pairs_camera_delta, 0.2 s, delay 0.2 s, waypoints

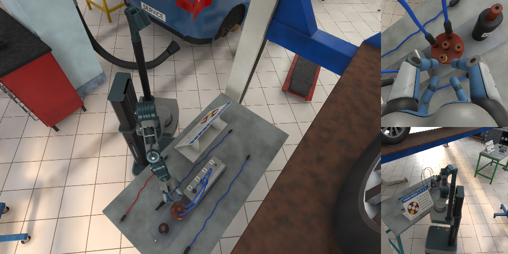R -92 406 1231, 29 80 52, -83 -7 56, 45, tips 0 -32 157, 32 0 157, 0 32 158, -31 0 157. Base. Camera 1363, 4 -51 -86

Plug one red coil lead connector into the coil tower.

position x=-2 y=-1 z=+0 rotation rx=-0.3 ry=-0.3 rz=+0.0 grip=-1 thumb thumb_x=+0 thumb_y=+0 thumb_z=+0 index index_x=+1 index_y=+0 index_z=+0 middle middle_x=+0 middle_y=-1 middle_z=+0 ring ring_x=+0 ring_y=+0 ring_z=+0 | base forward=+1 left=+0 turn_left=+0.0
